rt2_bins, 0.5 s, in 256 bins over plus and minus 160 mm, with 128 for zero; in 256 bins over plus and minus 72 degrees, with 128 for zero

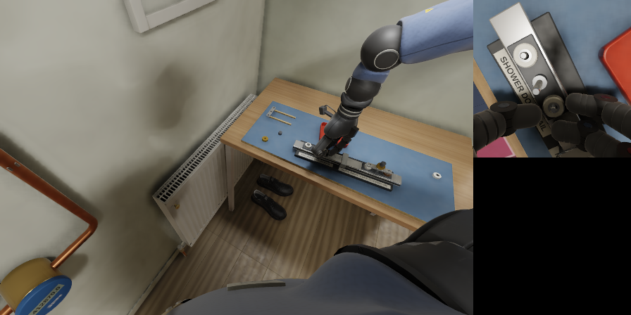R 501 -446 51, 0 1 -100, 29 -96 -1, 16, tips 0 -22 159, 15 23 161, -15 10 159. Base. Camera 139 -15 606, 60 -17 -78, -26 -96 1

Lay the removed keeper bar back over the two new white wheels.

0 128 128 129 128 128 128 214 128 129 127 128 125 127 128 134 128 128 128 128
